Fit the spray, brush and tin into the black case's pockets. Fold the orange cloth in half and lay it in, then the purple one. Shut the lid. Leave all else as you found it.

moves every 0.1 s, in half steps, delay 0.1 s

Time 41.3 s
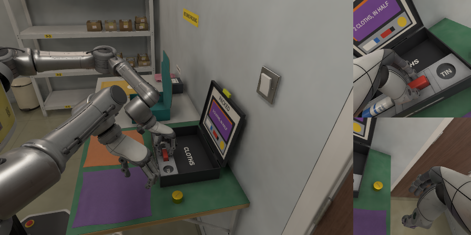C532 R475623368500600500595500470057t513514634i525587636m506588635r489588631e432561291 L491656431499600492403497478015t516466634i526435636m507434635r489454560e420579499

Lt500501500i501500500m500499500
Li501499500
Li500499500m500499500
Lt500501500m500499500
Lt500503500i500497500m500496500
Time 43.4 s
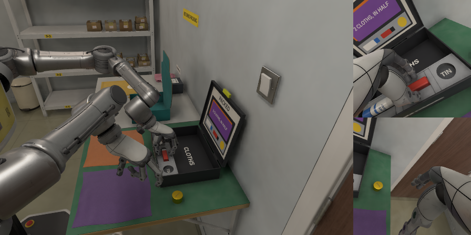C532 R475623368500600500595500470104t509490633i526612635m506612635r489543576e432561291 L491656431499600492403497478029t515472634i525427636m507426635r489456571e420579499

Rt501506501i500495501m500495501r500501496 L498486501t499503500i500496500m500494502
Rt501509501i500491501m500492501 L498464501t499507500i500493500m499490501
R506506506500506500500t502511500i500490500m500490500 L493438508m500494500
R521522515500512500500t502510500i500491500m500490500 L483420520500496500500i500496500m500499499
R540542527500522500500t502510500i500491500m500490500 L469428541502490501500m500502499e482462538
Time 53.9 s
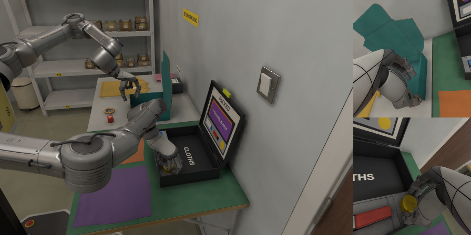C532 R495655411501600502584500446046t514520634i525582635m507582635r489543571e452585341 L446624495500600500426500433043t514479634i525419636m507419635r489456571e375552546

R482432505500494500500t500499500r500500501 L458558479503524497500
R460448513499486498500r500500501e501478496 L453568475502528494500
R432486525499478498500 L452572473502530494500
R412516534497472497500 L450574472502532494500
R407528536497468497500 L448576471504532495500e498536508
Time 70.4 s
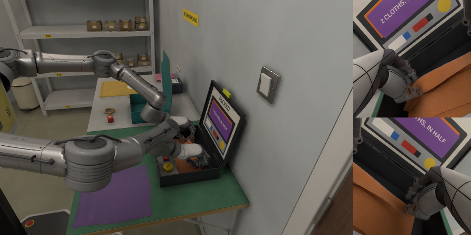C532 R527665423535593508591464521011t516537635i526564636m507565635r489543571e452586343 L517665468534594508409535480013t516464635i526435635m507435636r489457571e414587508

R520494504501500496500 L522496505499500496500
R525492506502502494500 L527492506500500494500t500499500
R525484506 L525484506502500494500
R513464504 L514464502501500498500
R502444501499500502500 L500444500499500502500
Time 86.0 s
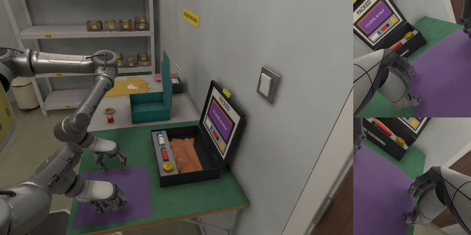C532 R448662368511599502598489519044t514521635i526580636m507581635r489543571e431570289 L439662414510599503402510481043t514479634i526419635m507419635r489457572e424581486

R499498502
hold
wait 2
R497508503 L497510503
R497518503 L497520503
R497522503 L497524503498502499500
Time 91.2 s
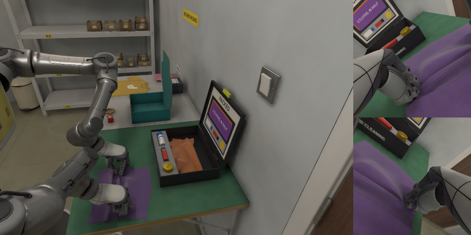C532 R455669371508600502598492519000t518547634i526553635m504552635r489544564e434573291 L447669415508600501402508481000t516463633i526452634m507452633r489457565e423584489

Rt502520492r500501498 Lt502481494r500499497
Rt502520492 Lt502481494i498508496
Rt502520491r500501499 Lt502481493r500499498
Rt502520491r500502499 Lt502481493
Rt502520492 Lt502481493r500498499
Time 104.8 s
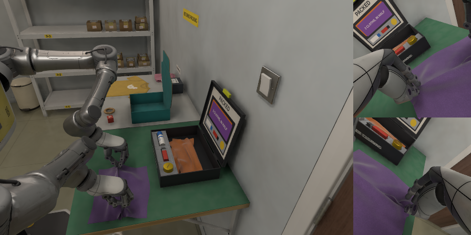C532 R455660371508600501598492518016t516534635i526566636m507567635r489544571e432566290 L447658416508600501402508481000t516462633i526451634m508451634r489453560e423576490

R497508503i499504500 Lt502481493
R497508503500502500500 Lt502481493
R497508503 Lt502481493
R497508503 Lt502481493
R497508503 Lt502481493
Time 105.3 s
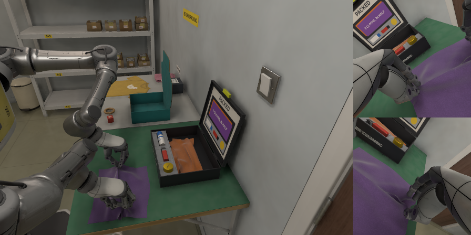C532 R455663371507600501598492517027t515529634i526572636m507573635r489544571e433569291 L447658416508600501402508481000t516462633i526451634m508451634r489453560e423576490

R497514503 Lt502481493
R499522502 Lt502481493
R498526501 Lt502481493
R498524501 Lt502481493
R498512501 Lt502481493
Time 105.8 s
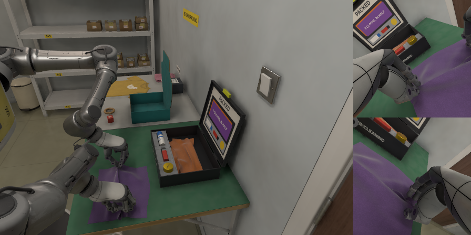C532 R455668372507600501598492517027t515529634i526572636m507573635r489544571e434573293 L447658416508600501402508481000t516463633i526451634m508451634r489453560e423576490

Lt502481493
Lt502481493
Lt502481493
Lt502481493
Lt502481493
Rt500501501i500498500m500499500 Lt502481493
Rt501504500i500494500m500495500 Lt502481493
Lt502481493
Rt501505500i500494500m500495500 Lt502481493
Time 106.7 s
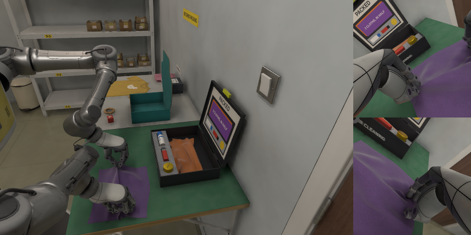C532 R455669372507600501598492517022t515531634i526569636m507570635r489544571e435574293 L446658416508600501402508481000t516462633i526451634m508451634r489453560e423576490

Ri500494500m500495500 Lt502481493
Rt501504500i500494500m500495500 Lt502481493
Rt501506500i500494500m500495500 Lt502481493
Rt501506500i500494500m500495500 Lt502481493
Rt501507500i500493500m500494500 Lt502481493
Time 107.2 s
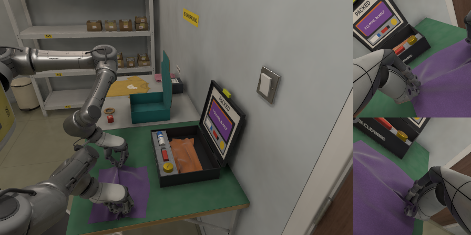C532 R455669371507600501598492517010t516535635i526560636m507563636r489544571e435574293 L446658416508600501402508481000t516462633i526451634m508451634r489453560e423576490

Rt501507500i500493499m500494500 Lt502481493
Rt501503499i499493498m500493499 Lt502481493
Rm500493499 Lt502481493
Rt501508498i499498499m500498499 Lt502481493
Rt502516496i498496498m499497497r500500499 Lt502481493
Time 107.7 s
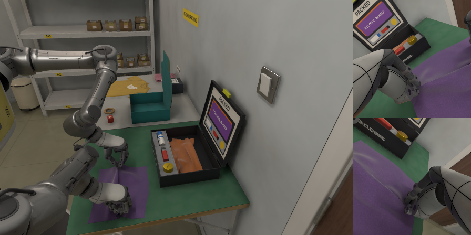C532 R455669371507600501598492517002t516535635i526553635m507554636r489544571e435574293 L447658416508600501402508481000t516462633i526451634m508451634r489453560e423576490

Rt503524493i497492497m499493495r500500497 Lt502481493
Rt503528490i497489496m499490494 Lt502481493
Rt503526490r500500497 Lt502481493
Rt503525491r500500497 Lt502481493
Rt503526490m499489495r500500497 Lt502481493
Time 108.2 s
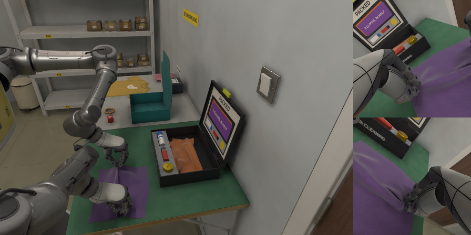C532 R455669372507600502598492517000t517540635i526552635m507555635r489544567e435574293 L447658416508600501402508481000t516462633i526451634m508451634r489453560e423576490

Rt503526490r500500497 Lt502481493
Rt503526490r500501497 Lt502481493
R498498499t503526490r500501497 Lt502481493
R498486499t503526490 Lt502481493
R498474501t503526490r500501498 Lt502481493
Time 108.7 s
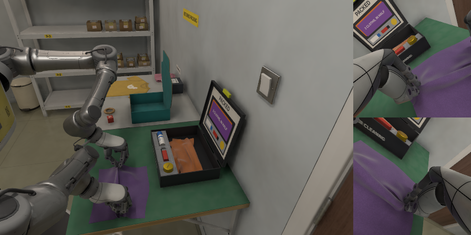C532 R455669371507600502598492517000t517540635i527552635m507555635r489545562e435574293 L447658416508600501402508481000t516462633i526450634m508451634r489453560e423576490

R498466501t503526490i496490496 Lt502481493
R498462501t503526490r500502499 Lt502481493
R498466501t503526490 Lt502481493
R498474501t503525490 Lt502481493
R499484504t503525490 Lt502481493
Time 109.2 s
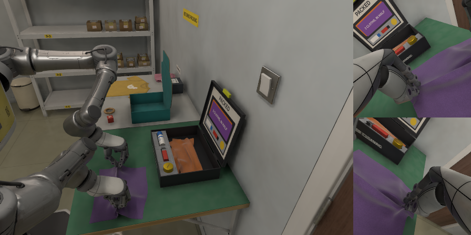C532 R455660371508600502598492517000t517542635i526552635m507553635r489547560e433568291 L446658416508600501402508481000t516462633i526451634m508451634r489453560e423576490

Rt503525490 Lt502481493
R498498501t503525490 Lt502481493
Rt503525490 Lt502481493
Rt503525490 Lt502481493
Rt503525490 Lt502481493
R499502502t502522492i496492497m499493496r500499501 Lt502481493
R504506501t501510496i499501499m499502498r500498504 Lt502481493
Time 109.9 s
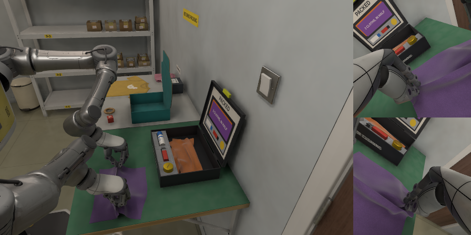C532 R455659371508600501598492517000t517542635i526552635m507553635r489547560e433567291 L447658416508600501402508481000t516462633i526451634m508451634r489453560e423576490

R504510501t499496499i501512500m499512500r500499506 Lt502481493
R504510501t499491500i500515501m499514501r500497508 Lt502481493
R504510501t498488500i500515499m500512502r500498507 Lt502481493
R504508501t499493500i499508499 Lt502481493
R514504502501500496500t500498500i500502500m500501500 Lt502481493
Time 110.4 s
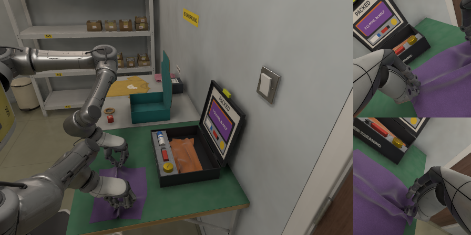C532 R457663371507600501598492517019t516533634i526569635m507569636r489543570e433569291 L447658416508600501402508481000t516462633i526451634m508451634r489453560e423576490

R531496501500498492500e503496505 Lt502481493
R546494501502496488500e501494502 Lt502481493
R554494502502494488500 Lt502481493
R547504502501494490500 Lt502481493
R530520503 Lt502481493
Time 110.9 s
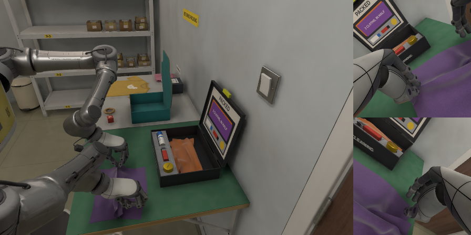C532 R468662372515599503597485520020t516532634i526569636m507569636r489543571e434568292 L447658416508600501402508481000t516462633i526451634m508451634r489453560e423576490

R515530505501500496500 L498498501t502481493
R510530503 Lt502481493
R505520504 Lt502481493
R499508502 Lt502481493
R505504504 Lt502481493
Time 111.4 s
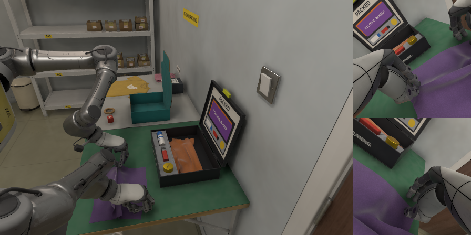C532 R472669372517598503596483521020t515532634i526569636m507569636r489543571e435573293 L446658416508600501402508481000t516462633i526451634m508451634r489453560e423576490

R517502507 Lt502481493
R526504510 Lt502481493
R532504512t501506499 Lt502481493
R532506512t502510499 Lt502481493
R530506511t502511499 Lt502481493
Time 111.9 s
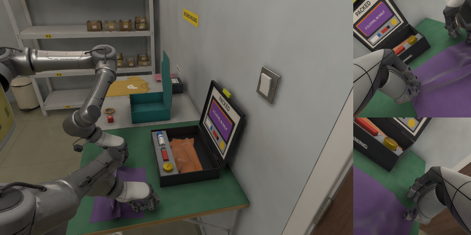C532 R477668374516599503596484521028t514525635i526569636m507569636r489543571e436573295 L446658416508600501402508481000t516462633i526451634m508451634r489453560e423576490

R520492508t502510499 Lt502481493
R513472506t502513498 Lt502481493
R483454501501500498500t500502499 Lt502481493
R446456492499502502500t499497500e489470488 Lt502481493
R422470489498504506500t499495501 Lt502481493
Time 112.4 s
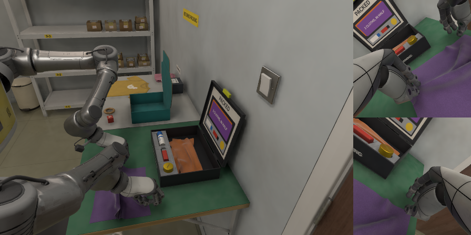C532 R478663375516599503596483521016t516537634i526569636m507569636r489543571e436570296 L447658416508600501402508481000t516462633i526451634m508451634r489453560e423576490

R414480488498504508500 Lt502481493
R422488489498504508500 Lt502481493
R438492489 Lt502481493
R459494496499502504500 Lt502481493
R479496500 Lt502481493
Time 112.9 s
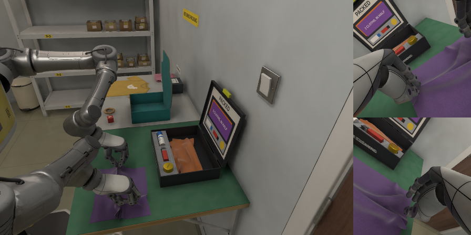C532 R459659372512599502598488518020t516533635i526569636m507569636r489543571e433566291 L447658416508600501402508481000t516462633i526451634m508451634r489453560e423576490

Lt502481493
Lt502481493
Lt502481493
R496500501499500502500t500498500i500502500m500502500 Lt502481493
R489504501499498502500t499494500i500505500m500506500 Lt502481493
R485506502499498502500t499494500i500506500m500507500 Lt502481493
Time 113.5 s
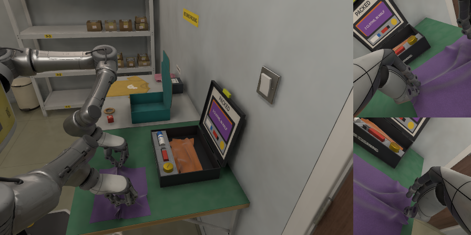C532 R458659371510599502598489517021t515532635i526569636m507569635r489543571e433566291 L447658416508600501402508481000t516462633i526451634m508451634r489453560e423576490

R483506501499498504500 Lt502481493
R485506502 Lt502481493
R487504502501500502500 Lt502481493
R491508501501500502500 Lt502481493
R493516502 Lt502481493
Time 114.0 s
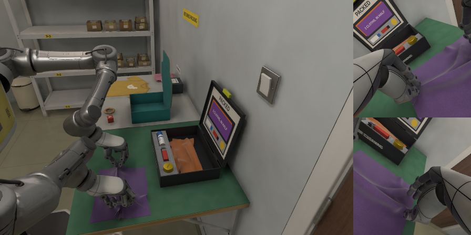C532 R454661371508600502598492519033t515526635i526575636m507576636r489543571e433568291 L447658416508600501402508481000t516462633i526451634m508451634r489453560e423576490

R496524501 Lt502481493
R498528501 Lt502481493
R498526501 Lt502481493
R498522501 Lt502481493
R498516501 Lt502481493
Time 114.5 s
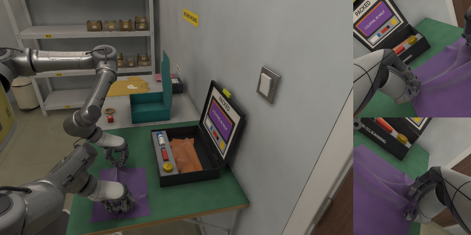C532 R454667372507600502598493519033t515526635i526575636m507576636r489543571e434572292 L447658416508600501402508481000t516462633i526451634m508451634r489453560e423576490

Lt502481493
R498502501 Lt502481493
Lt502481493
Rt500499500 Lt502481493
Rt501505500i500495500m500496500 Lt502481493
Rt501506500i500494500m500495500 Lt502481493
R499500502i500493500m500495500 Lt502481493
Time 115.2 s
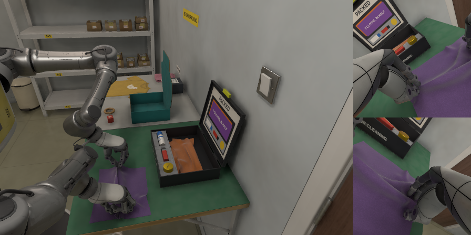C532 R454669371507600502598493519031t515527635i526574636m507575636r489543571e434574292 L446658416508600501402508481000t516462633i526451634m508451634r489453560e423576490

R499500502t501507500i500493500m500495500 Lt502481493
Rt501505500i500493500m500495500 Lt502481493
Rt501503499i500493500m500494500 Lt502481493
Ri500493500m500494500 Lt502481493
Ri500493500m500494500 Lt502481493
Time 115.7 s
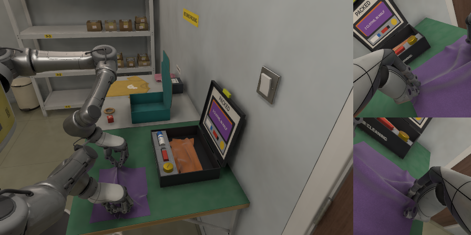C532 R454669371507600502598493519019t515529635i526563636m507566636r489543571e434574292 L446658416508600501402508481000t516462633i526451634m508451634r489453560e423576490

Ri499493499m500494499 Lt502481493
Ri499492498m500494499 Lt502481493
Rm500495500 Lt502481493
Rm500496500 Lt502481493
Rm500495500 Lt502481493
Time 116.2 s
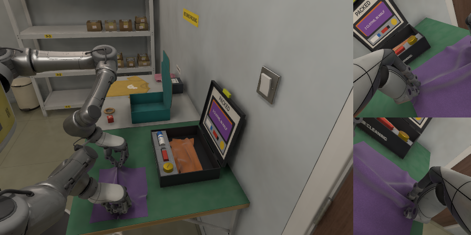C532 R454669371507600502598493519008t515529635i525551635m507557635r489543571e434574292 L446658416508600501402508481000t516462633i526451634m508451634r489453560e423576490

Rt501504500i500501501m500498500 Lt502481493
Rt501512498i499499500m500498499r500500499 Lt502481493
Rt502520494i498494497m499494496r500500497 Lt502481493
Rt502524492i497490496m499491495 Lt502481493
Rt502521493r500500497 Lt502481493
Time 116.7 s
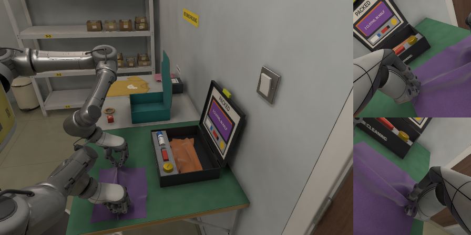C532 R454669371507600502598493519000t516536634i525551635m506553635r489543570e434574292 L447658416508600501402508481000t516462633i526451634m508451634r489453560e423576490

Rt502520493r500500497 Lt502481493
Rt502521493m499490495r500500497 Lt502481493
Rt502521493r500500497 Lt502481493
Rt502521493r500501497 Lt502481493
Rt502522493r500501497 Lt502481493
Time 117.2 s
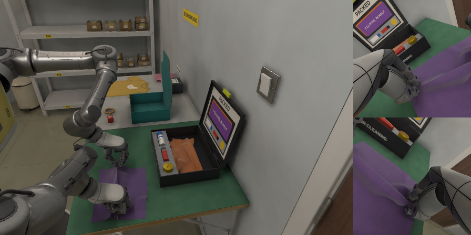C532 R454669371507600502598493519000t516536634i525551635m504552635r489543565e434574292 L447658416508600501402508481000t516462633i526451634m508451634r489453560e423576490

R499492502t502522492e505492506 Lt502481493
R500478500t502522492r500501498 Lt502481493
R500466500t502522492 Lt502481493
R500460500t502522492r500501499 Lt502481493
R502460501t502522492r500502499 Lt502481493
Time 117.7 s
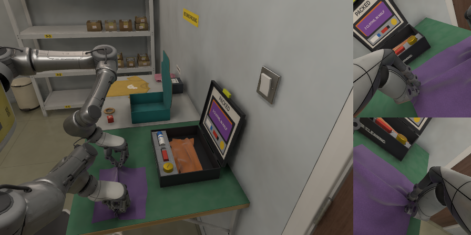C532 R454665371507600502598493519000t516536634i525551635m504552635r489545561e434570292 L447658416508600501402508481000t516462633i526451634m508451634r489453560e423576490

R500466500t502522492 Lt502481493
R499476502t502522492 Lt502481493
R499486502t502522492 Lt502481493
Rt502522492 Lt502481493
Rt502522492 Lt502481493
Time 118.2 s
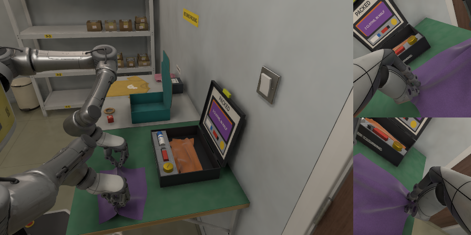C532 R455658371507600502598493519000t516536634i525551635m504552635r489547560e432565290 L446658416508600501402508481000t516462633i526451634m508451634r489453560e423576490

Rt502522492 Lt502481493
R498488501t502522492 L498488501t502481493
R498466501t502522492 L498464501t502481493
R498440501t502522492 L498436501t502481493
R496418501t502522492 L496414501t502481493
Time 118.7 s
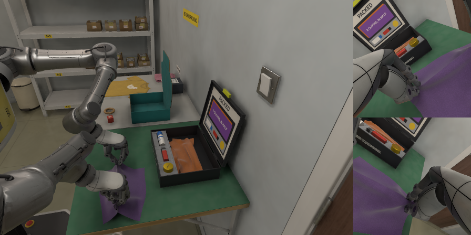C532 R455654371507600502598493519000t516536634i525551635m504552635r489547560e432563290 L447653416508600501402508481000t516462633i526451634m508451634r489453560e423574491

R498406506t502522492e478438495 L498402506t502481493
R505404516t502522492 L504400516t502481493
R514414536t502522492 L512412535t502481493
R525434562498498501500t502522492 L524432560t502481493
R534454581t502522492 L532452581499498502500t502481493
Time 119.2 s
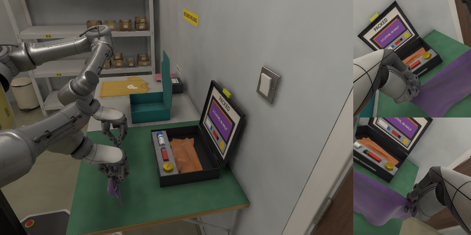C532 R457630376507600502598492519000t516536634i525551635m504552635r489547560e427549289 L448629420508600501402508481000t516462633i526451634m508451634r489453560e419557497

R539470591t502522492 L536466593t502481493
R540480594500498500500t502522492 L538476593500498500500t502481493
R543482593t502522492e547500586 L541478592500496500500t502481493
R548484588502498499500t502522492e539498579 L546480587t502481493
R559486581502498499500t502522492 L555482580t502481493
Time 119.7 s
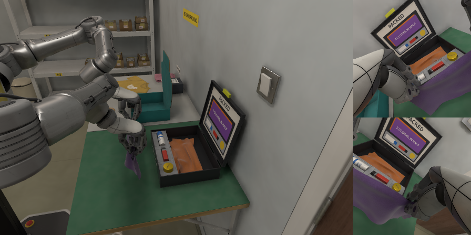C532 R468624400506600501598494520000t516536634i525551635m504552635r489547560e440546310 L459621445507600501402507479000t516462633i526451634m508451634r489453560e406551518

R571490568t502522492 L567488567t502481493
R583494551t502522492 L580492552t502481493
R590500534t502522492 L589496536t502481493
R594504522t502522492 L593498524t502481493
R589512517t502522492 L587508516t502481493
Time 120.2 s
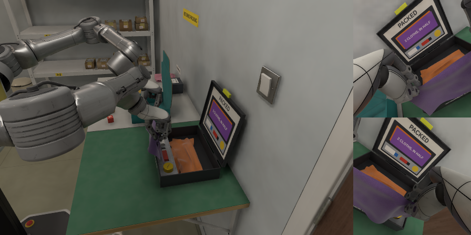C532 R489623416506600501598494521000t516536634i525551635m504552635r489547560e447549326 L480619460506600501402506479000t516462633i526451634m508451634r489453560e401552525

R578524511t502522492 L573522514t502481493
R560532508t502522492 L557530511t502481493
R544530505t502522492 L544530507t502481493
R529524502t502522492 L527522502t502481493
Rt502522492 L509512499t502481493
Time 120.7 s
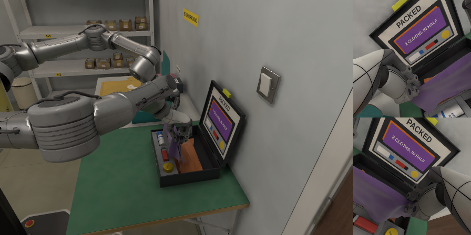C532 R507629420506600501598494521000t516536634i525551635m504552635r489547560e450556333 L498626464506600501402506479000t516462633i526451634m508451634r489453560e407559519

Rt502522492 Lt502481493
Rt502522492 Lt502481493
Rt502522492 Lt502481493
Rt502522492 Lt502481493
Rt502522492 Lt502481493
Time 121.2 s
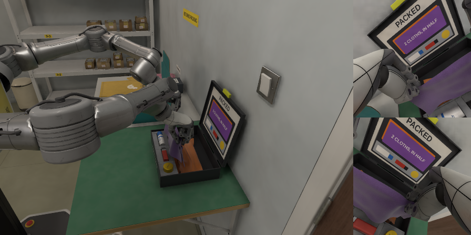C532 R508630420507600502598493521000t516536634i525551635m504552635r489547560e450557334 L498627464507600501403507479000t516462633i526451634m508451634r489453560e408560519

R499500498t502522492 L499498498t502481493
Rt502522492 L499498498t502481493
Rt502522492 Lt502481493
Rt502522492 Lt502481493
Rt502522492 Lt502481493
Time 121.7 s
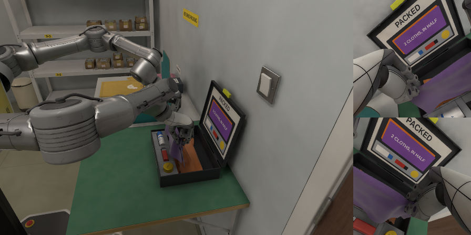C532 R508630419507600502598493521000t516536634i525551635m504552635r489547560e450557334 L498627464507600501403507479000t516462633i526451634m508451634r489453560e408560518

Rt502522492 Lt502481493
Rt502522492 Lt502481493
Rt502522492 Lt502481493
Rt502522492 Lt502481493
Rt502522492 Lt502481493
